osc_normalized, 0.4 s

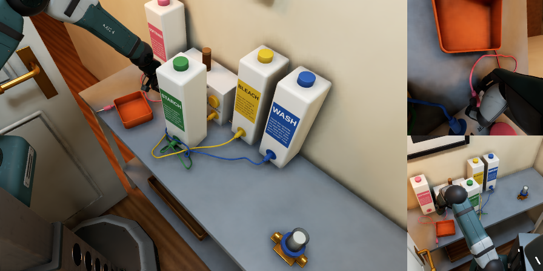R 366 -515 31, -23 -70 -68, 66 40 -63, 4, tips 19 34 106, 18 59 108, 6 46 63. Base. Camera -374 -441 760, 58 -14 -80, -25 -97 -1

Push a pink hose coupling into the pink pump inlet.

[0.006, -0.014, 0.005, 0.000, 0.000, 0.000, 1.00, -0.004, 0.007, 0.000, 0.002, -0.012, -0.013, 0.000, 0.000, 0.000, 0.000, 0.000, 0.000]
